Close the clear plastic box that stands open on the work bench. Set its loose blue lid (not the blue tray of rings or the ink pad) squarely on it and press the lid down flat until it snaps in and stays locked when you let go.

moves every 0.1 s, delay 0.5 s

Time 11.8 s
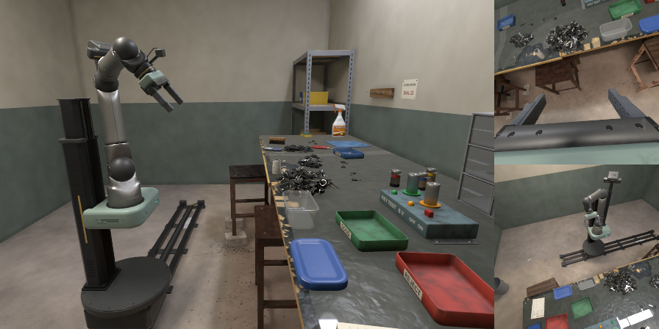C514 R439510493562578509494517402110e349485558

hold
R500499500
R500494500e500494500
R500488500e500487500
R500483500e500482500
R500479500e500480500
R500475500e501479499
R500475500e501479499
R500479500e500480500
R500480500e500480500
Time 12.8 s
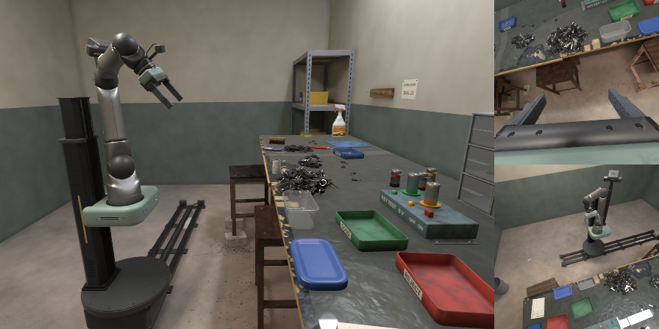C514 R439506493562578509494517402110e349483558

R500480500e500480500
R500479500e500480500
R500481500e500480500
R500481500e500480500
R500480500e500480500
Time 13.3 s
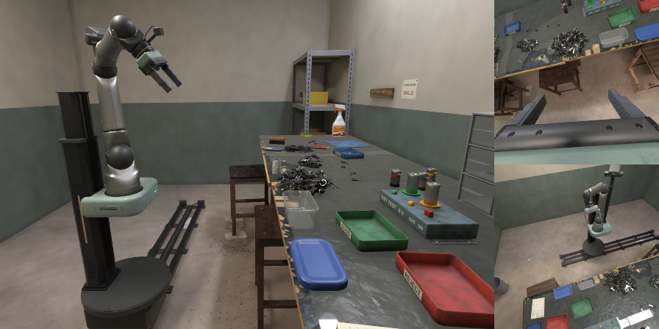C514 R439493493562578509494517402110e349471558

R500480500e500480500
R500481500e500480500
R500480500e500480500
R500480500e500480500
R500481500e500480500
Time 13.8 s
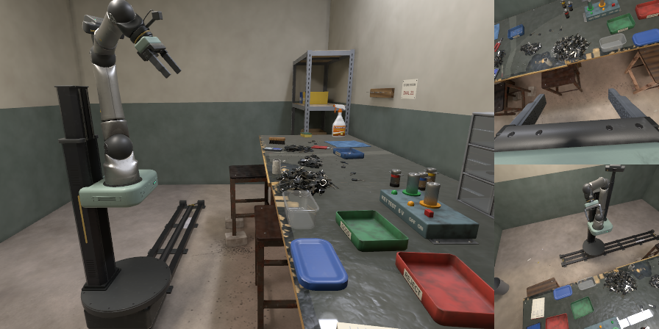C514 R439482493562578509494517402110e349460558

R500481500e500480500
R500482500e499480500
R500487500e499480501
R500493500e499488501
hold
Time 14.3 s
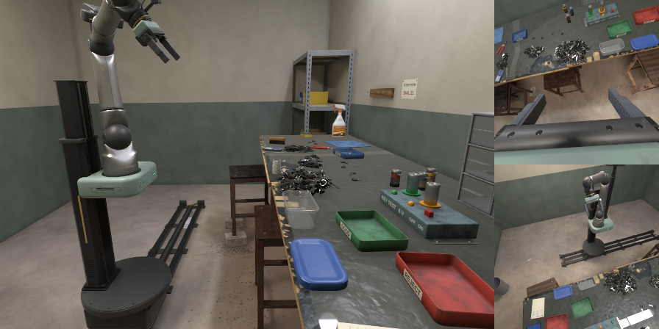C514 R439470493562578509494517402110e349449558

hold
hold
hold
hold
B500496500
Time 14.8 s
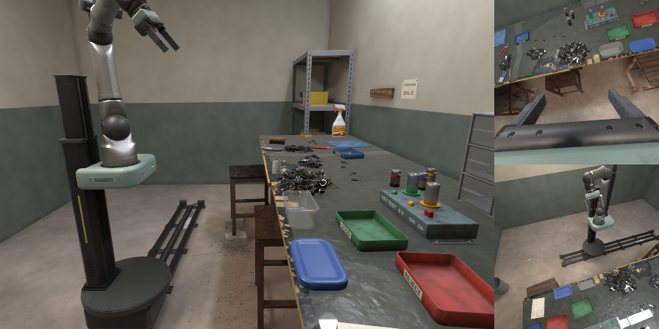C514 R439464493562578509494517402110e349439558

B500488500
B500478500
B500469500
B500461500
B500454500
B500447500
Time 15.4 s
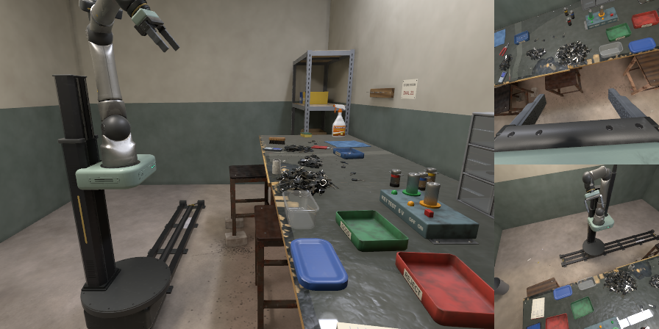C514 R439463493562578509494517402110e349439557

B500442500
B500438500
B500435500
B500433500
B500432499
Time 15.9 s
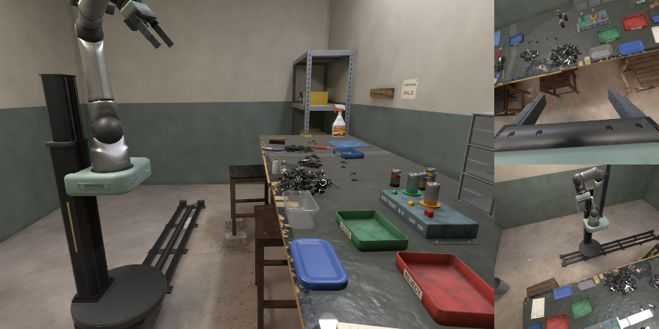C514 R438464472562578509494517402110e349439539

B500433499
B500436500
B500439500
B500443500
B500448500
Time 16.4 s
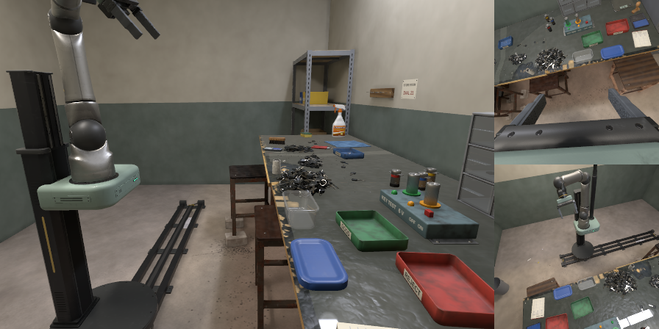C514 R438464436562578509494517402110e348439504

B500455500
B500463500
B500472500
B500480500
B500489500
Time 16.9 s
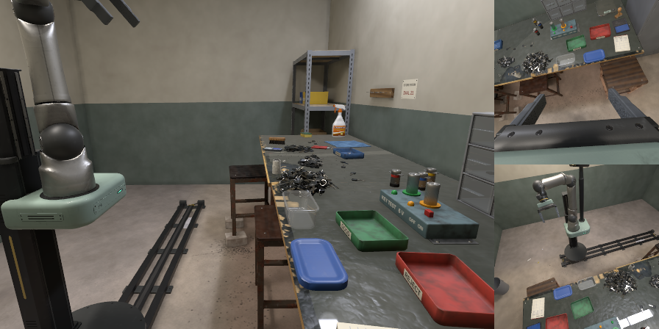C514 R437464401562578509493517402110e347439469

hold
hold
hold
hold
hold
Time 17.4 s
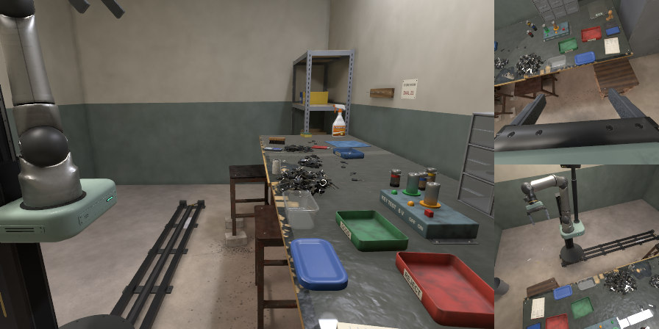C514 R437464384562578509494517402110e347439450

R510510502499502499500
R522520503499503498500
R532528505498504497500
R537534506498506496500
R538536507498506495500
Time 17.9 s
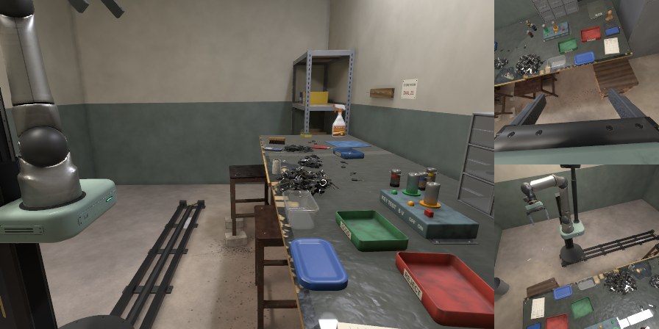C514 R437463384562578509493517402110e347439449

R539536506497506495500
R539536506497506495500
R540536507497506495500
R540536506497506495500
R540537507497506495500
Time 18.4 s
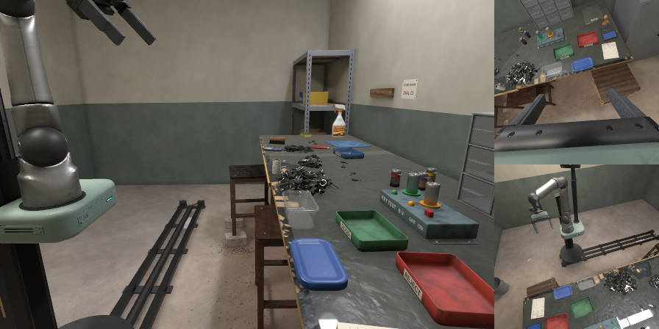C514 R452477387567574502487515402110e348439449

R539537506497506495500
R539536506496505495500
R540536506496505495500
R540536507497506495500
R539536507497506495500
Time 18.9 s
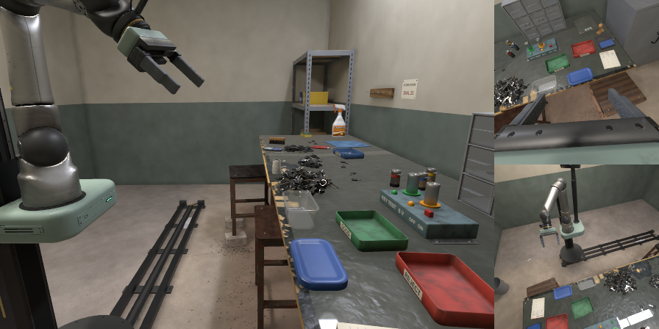C514 R474498390573568491477511403110e355439444

R539535507496506495500
R540536506496506496500
R540536506496508496500
R539537505496511497500
R536535505497514499500e554527529
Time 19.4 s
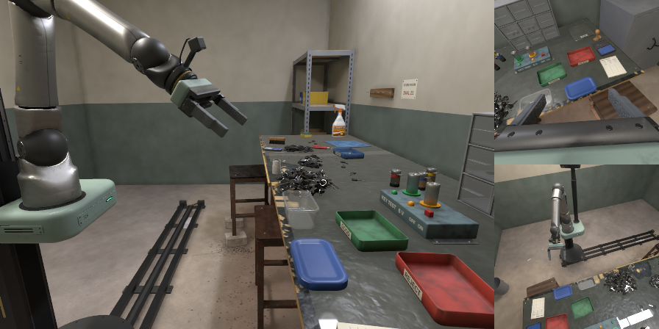C514 R496518394577561479468508406110e372441434

R530530503498516500500e549529540
R524523502499517501500e539528535
R518517501500518502500e529524517
R512514500502519503500
R509513500503519504500
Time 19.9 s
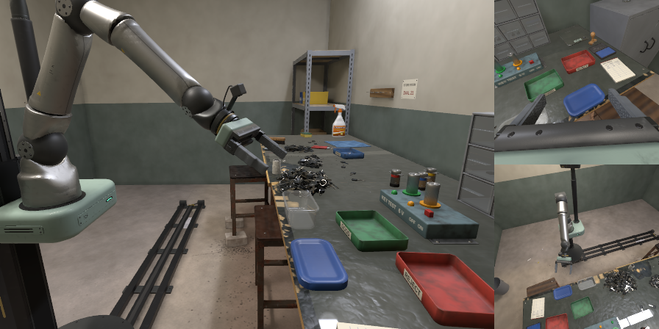C514 R517538397575554463454504411110e400450434

R508513501503518503500
R508513501503518503500
R508512501503519503500
R509512501503519502500
R509512501503518502500
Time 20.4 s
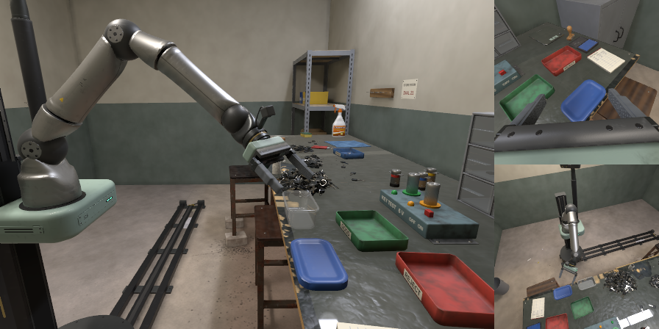C514 R528549397556557441427502432110e419464446

R508512502503518502500
R508512502503518501500
R509512502503517500500
R508511502503517500500
R506509501503514500500
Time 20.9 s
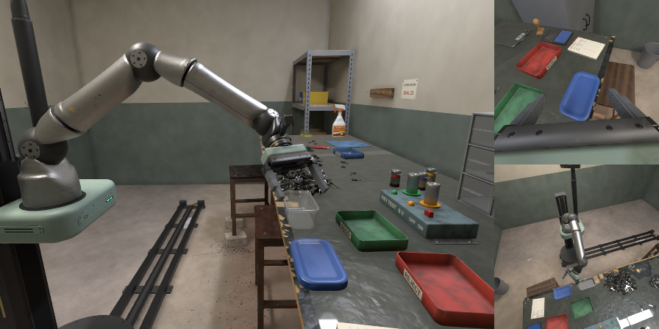C514 R532556398529564429407501462110e432478445

R504507501502509500500
R502503501501505500500
hold
hold
hold
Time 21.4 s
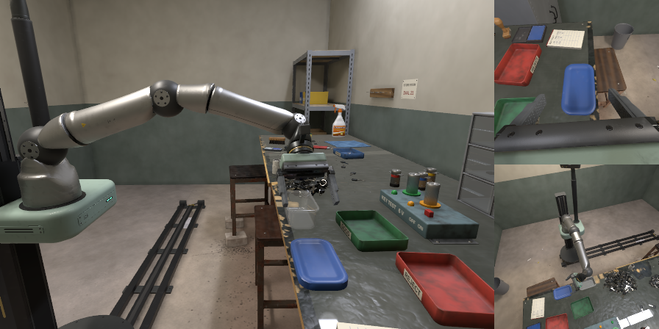C514 R536563399504569428400500495110e445502444

R500509492
R500519483499500500500
R499526477
R499529476499500500500
R499529476498500500500
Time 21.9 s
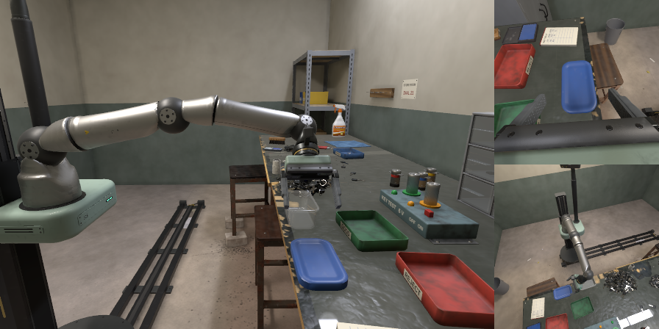C514 R537564400499570429400500502110e448513443

R499528478
R499523483
R500518488
R501514492
R500512494
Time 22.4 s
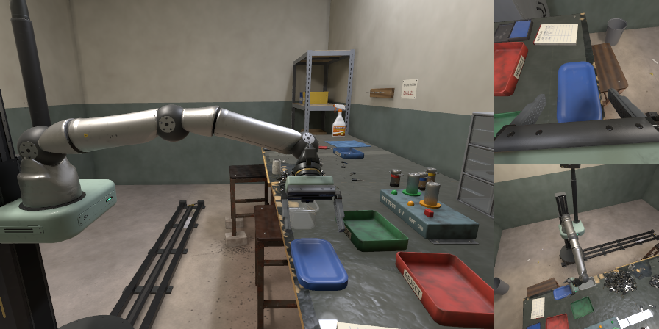C514 R537576389498569428400500502110e449518438

R500507496
hold
hold
R500499500500500500460
R500500500500500500460
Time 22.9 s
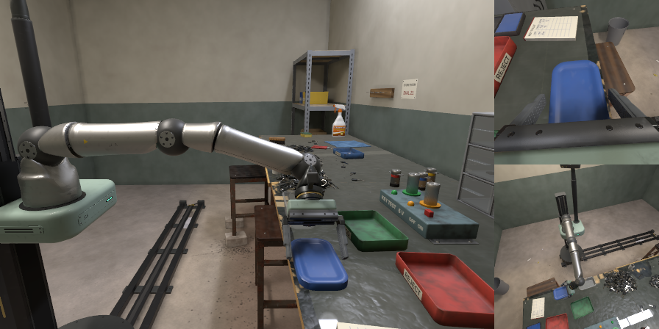C514 R536587382498568427400500502110e449527434

R500500500500500500460
R500500500500500500490
R500500500500500500490
R500500500500500500490
hold
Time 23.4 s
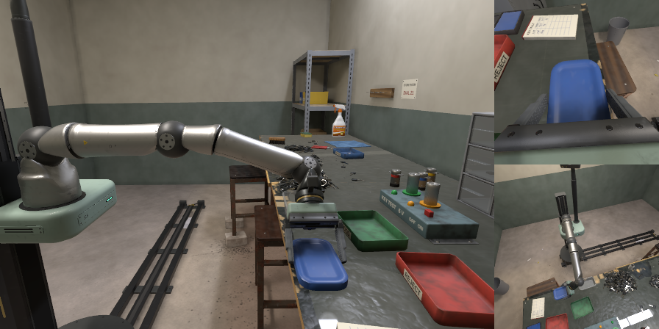C514 R536588381499568427400500502097e450529434

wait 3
R500488500
R500476501
R500466502
R500463504501500500500
R500463512504500500500
R500469522507500500500
R500480531510500500500
R500488535511500500500
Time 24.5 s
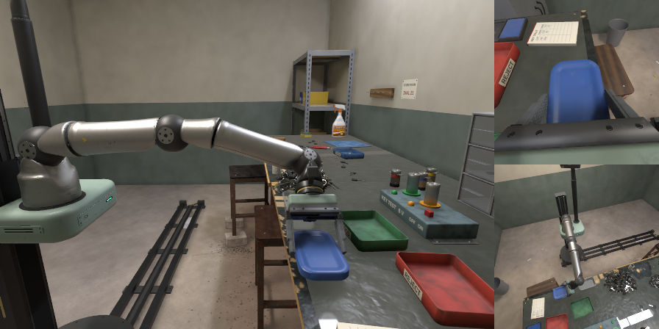C514 R536581381499568427400500502097e449525434

R501494530509500500500
R501497522507500500500
R500499511
hold
hold
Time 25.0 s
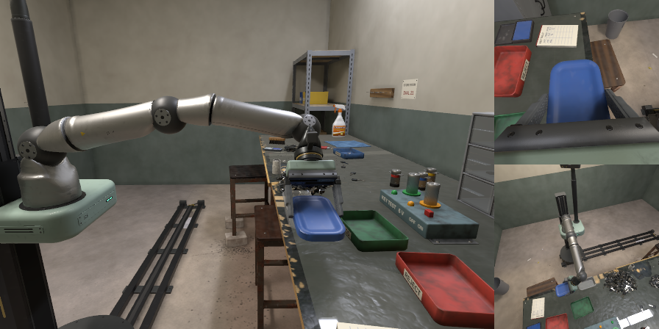C514 R537565392499577436400500502097e447513435

hold
B500502500
B500509500
B500523500
B500538500
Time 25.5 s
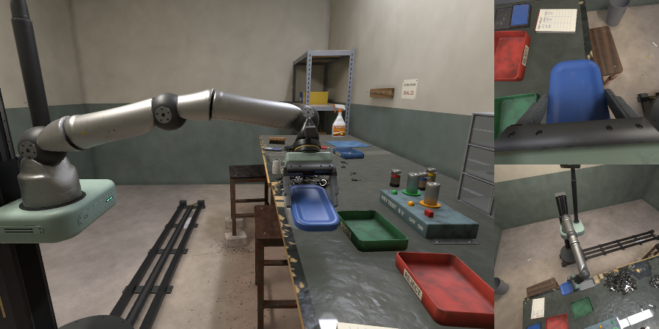C514 R537564400499582442400500502097e447510437

R501499502500500500500 B500549500
B500553500
B500552500
B500545500
B500533500
B500518500
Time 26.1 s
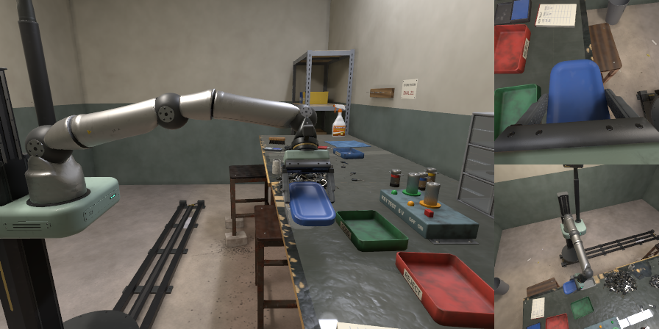C514 R537564409499582442400500502097e447510446

hold
hold
hold
hold
hold
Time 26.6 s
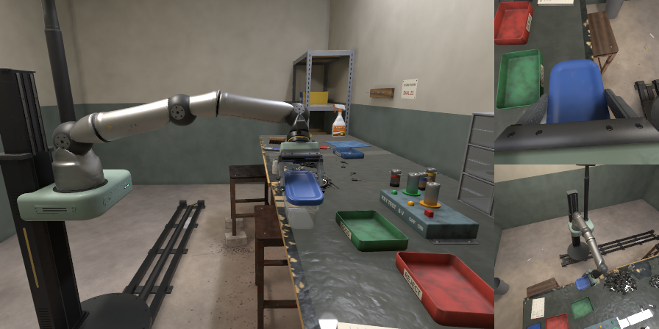C514 R538564436499582442400500502097e448511472

hold
R500505500
R499511500
R499512500
R499509500501500500500
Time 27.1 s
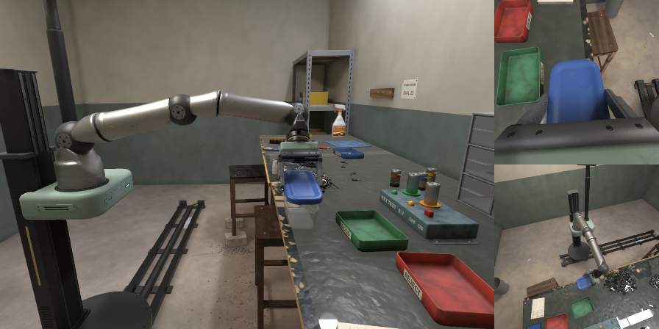C514 R538564436499582443400500502097e448511473

R500507500
R500504500
R500502502
R500501503
R500501503
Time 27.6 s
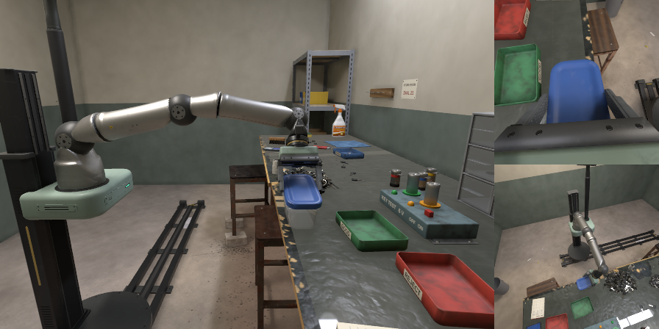C514 R537568437499582443400500502097e448511473

R500501503
R500501502
R500502501
R500504501498500500500
R500505502496500500500
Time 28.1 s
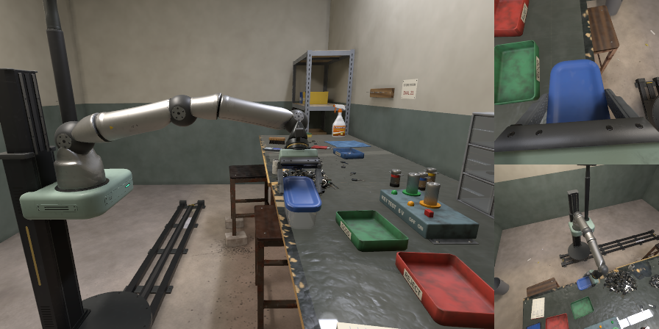C514 R537570437499582443400500502097e448512473

R500506502493500501500
R500507502491500501500
R501507502491500500500
R500505501492500500500
R500506501493500500500
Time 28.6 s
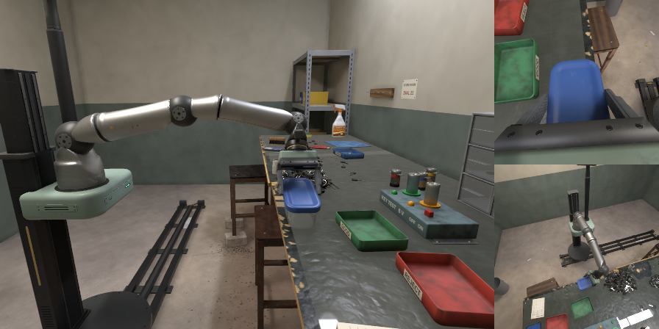C514 R537571438499581442400500502097e448512474

R500507502494500500500
R500509501
R500511501
R500512501
R500514501
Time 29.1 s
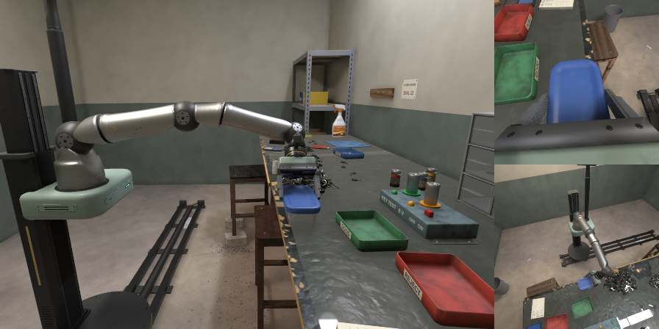C514 R537575439498571430400499502097e449517479

R500513501
R500512501
R500507501
R500502501
R500497501
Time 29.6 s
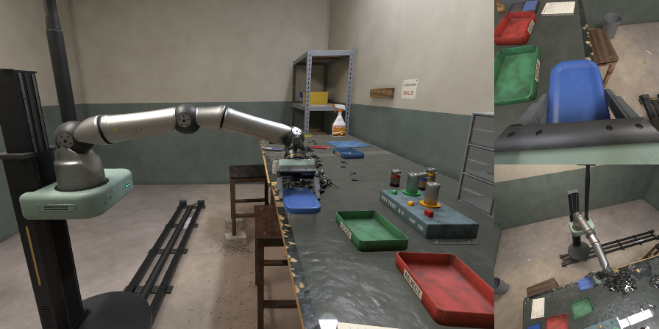C514 R537576439499567426400500502097e450519481

R500493501
hold
hold
R500499500
hold
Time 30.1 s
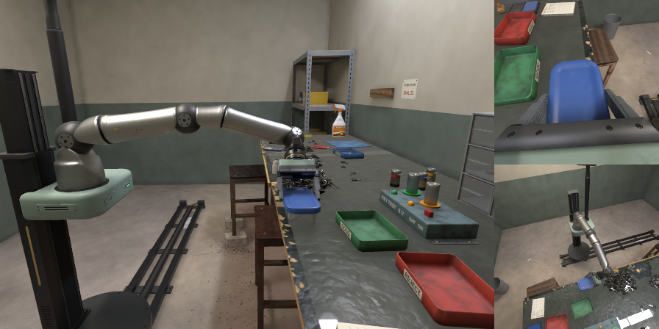C514 R537576440498567426400500502097e450519481

hold
hold
R500503499
R500505498499500500500
R500505497498500500500
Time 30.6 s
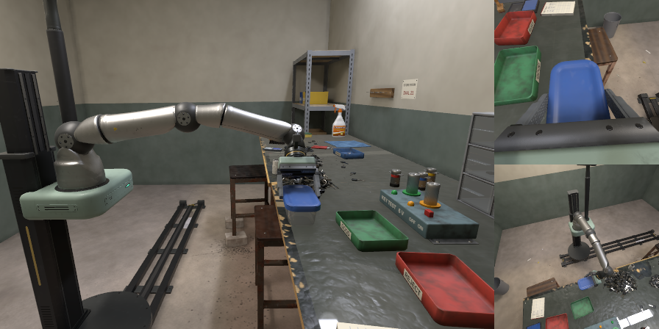C514 R537574440498569427400499502097e449518481

R499505498498500499513
hold
R500501499
hold
R500499500
R500489503
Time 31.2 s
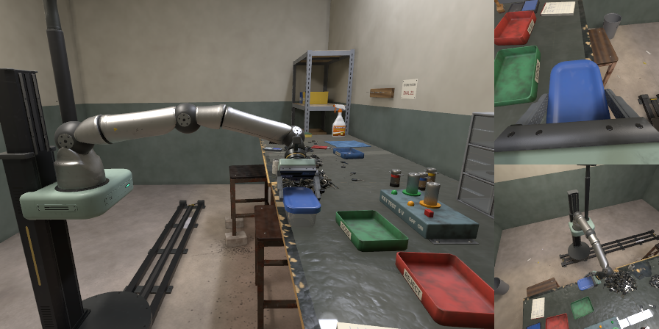C514 R537575439498568426400499502097e450519481

R500477506
R497469509501500500500
R493466511
R487464514501500500500
R482465517502501500500
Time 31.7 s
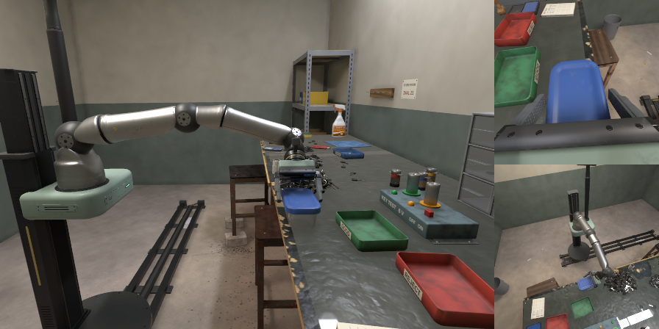C514 R537576438499567426400500502110e449518481

R483471515502501500500e486465508
R488480511502500501500
R494490506
hold
hold
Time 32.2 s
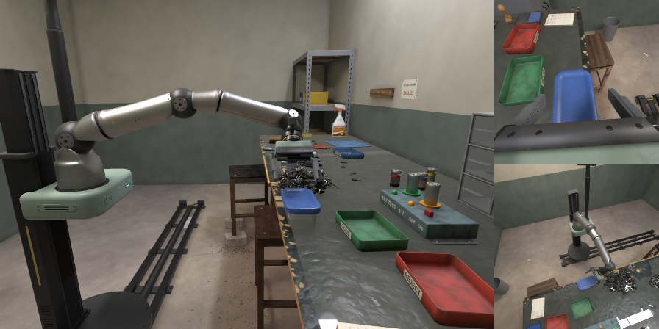C514 R534560444499568426400500502110e446504483

hold
hold
hold
R500500499
hold
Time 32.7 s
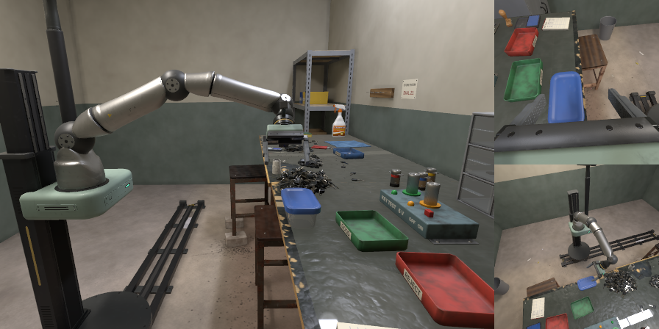C514 R529550449498570428400500502110e441492485

hold
hold
hold
hold
hold
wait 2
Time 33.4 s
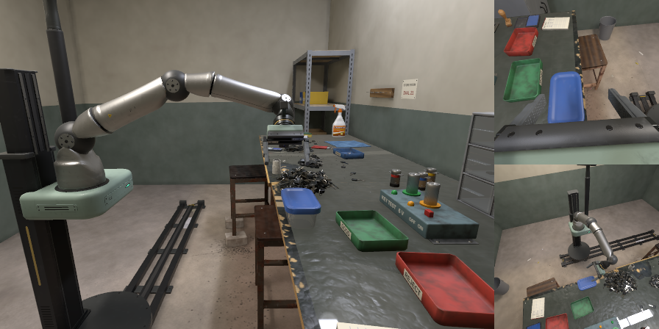C514 R529550449498570428400500502110e441492485

hold
hold
hold
hold
hold
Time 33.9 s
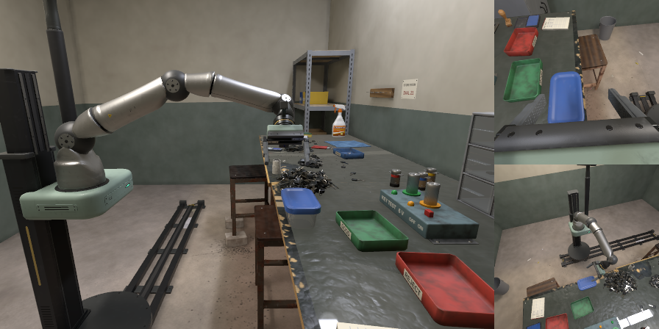C514 R529550449498570428400500502110e441492485

done
